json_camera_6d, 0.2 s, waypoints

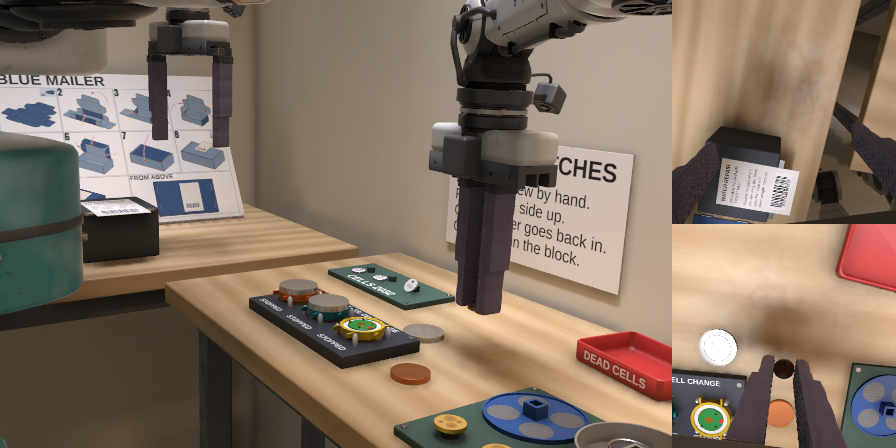R 140 72 711, -4 98 21, 49 20 -85, 19. L -221 -133 1088, -3 98 20, 78 15 -61, 128. Base. Camera 277, 3 -98 -20
{"right": {"position": [0.140, 0.072, 0.711], "rotation": [0.873, -0.070, 0.483, 0.487, 0.197, -0.851], "gripper": 0.019}, "left": {"position": [-0.221, -0.133, 1.088], "rotation": [0.623, -0.140, 0.770, 0.782, 0.148, -0.606], "gripper": 0.128}, "base": [0.000, 0.000, 0.000]}

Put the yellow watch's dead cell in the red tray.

{"right": {"position": [0.190, 0.077, 0.701], "rotation": [0.886, -0.073, 0.459, 0.464, 0.197, -0.864], "gripper": 0.018}, "left": {"position": [-0.221, -0.133, 1.088], "rotation": [0.623, -0.140, 0.770, 0.782, 0.149, -0.606], "gripper": 0.128}, "base": [0.000, 0.000, 0.000]}
